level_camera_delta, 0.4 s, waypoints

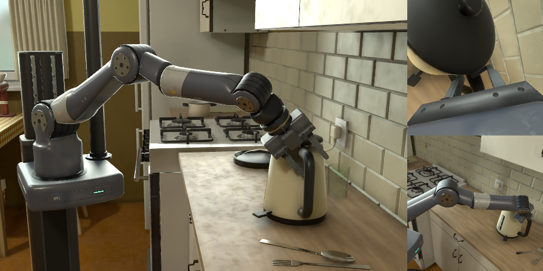R 251 286 987, 65 74 15, 75 -66 -2, 55. Camera 446, 0 22 98, 100 0 0

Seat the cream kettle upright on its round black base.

R513513504500500500500
